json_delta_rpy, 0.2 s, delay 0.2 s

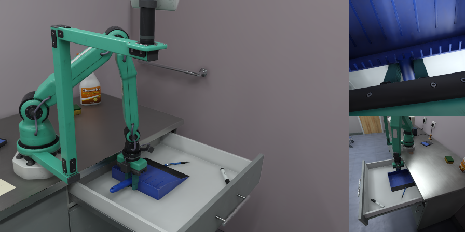R 263 -172 21, 0 0 -100, 9 -100 0, 22. Camera -476 -976 758, 71 59 -38, 65 -76 5

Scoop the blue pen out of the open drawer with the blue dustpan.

{"arm": {"position": {"x": 29.1, "y": 2.8, "z": -0.9}, "grip": 0.00}}
